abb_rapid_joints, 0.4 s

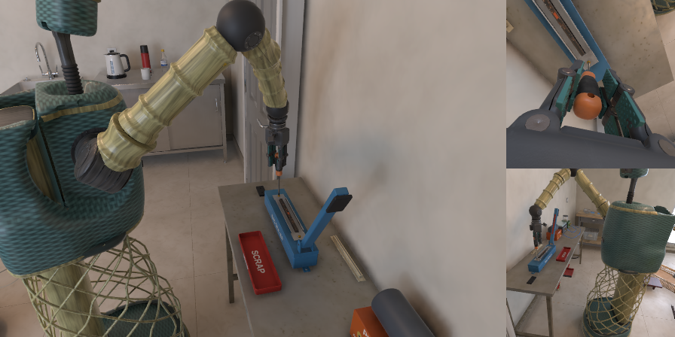R joints 139 19 27 111 -47 -46 25, 697 -133 253, 2 0 -100, -38 93 -1, 31. Torso joints 694. Base. Camera 15 -1159 884, 43 77 -47, 87 -49 0
MoveAbsJ [139.1,19.4,27.4,110.7,-47.5,-45.6,24.7], vmax, fine, tool0;
g_MoveTo 31.0;
Set_torso [694.3];
Set_base [0.0,0.0,0.0];

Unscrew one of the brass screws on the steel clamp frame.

MoveAbsJ [133.2,27.9,36.3,109.3,-58.1,-54.2,-20.9], vmax, fine, tool0;
g_MoveTo 0.0;
